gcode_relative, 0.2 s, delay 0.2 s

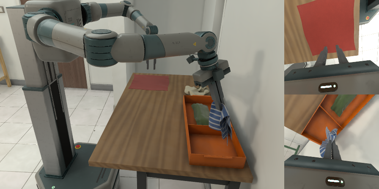R 829 -350 205, 35 0 -94, 78 56 29, 3. L 487 389 81, 0 -5 -100, -100 0 0, 36. Base. Camera 639 -1117 625, -13 88 -45, 99 14 -1

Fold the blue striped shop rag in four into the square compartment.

T1 G91 G1 X3.2 Y1.2 Z-2.1 A2.6 B-1.9 C-5.5 S0.7
